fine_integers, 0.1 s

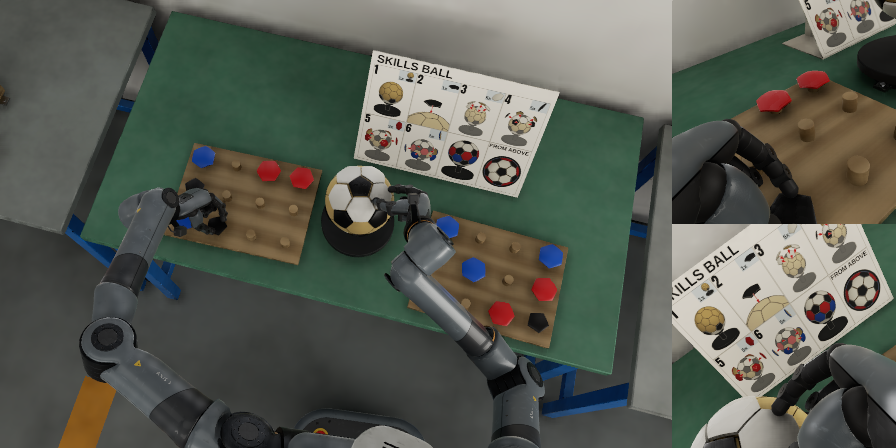R 623 28 1021, 35 77 -54, 63 -62 -48, 20, tips 16 22 123, 26 72 125, 6 45 63, -14 43 56. L 581 420 829, -20 -35 -92, -93 36 7, 12, tips 17 -27 123, 25 -65 125, 6 -45 64, -14 -42 56. Base. Camera 103 66 2334, 32 4 -95, 13 -99 0
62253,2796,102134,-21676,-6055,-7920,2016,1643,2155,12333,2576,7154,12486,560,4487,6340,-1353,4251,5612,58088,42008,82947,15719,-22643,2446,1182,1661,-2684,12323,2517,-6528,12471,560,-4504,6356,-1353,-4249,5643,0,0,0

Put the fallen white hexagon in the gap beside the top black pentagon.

62245,2962,101860,-21690,-6048,-7882,1640,1695,2205,12333,2576,7055,12486,560,4377,7062,-1352,3991,6233,58118,42015,82854,15719,-22647,2451,0,1765,-3615,12085,2415,-5756,12267,560,-4512,6355,-1336,-4207,5671,-2,2,-1
